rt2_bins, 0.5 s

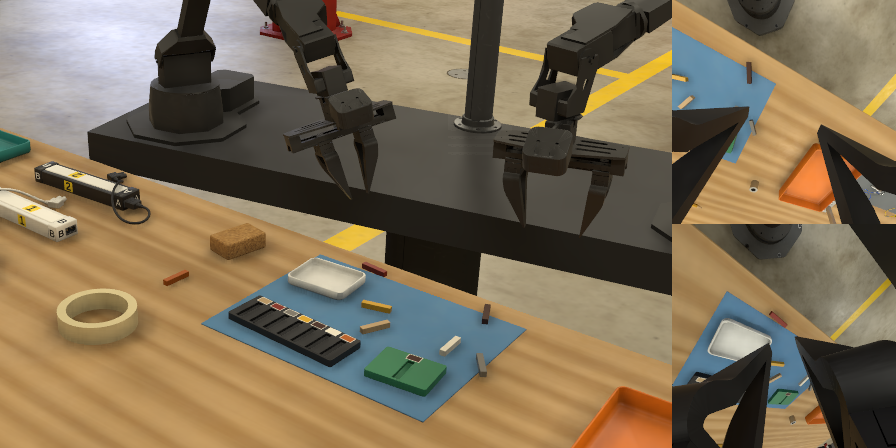R 356 2 116, 3 35 -94, -68 69 24, 24. L 426 287 156, 1 2 -100, -5 100 2, 66. Camera 1523 501 657, -82 -37 -43, -43 90 3

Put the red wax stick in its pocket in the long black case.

0 133 147 101 148 88 178 163 128 128 128 128 128 128 0
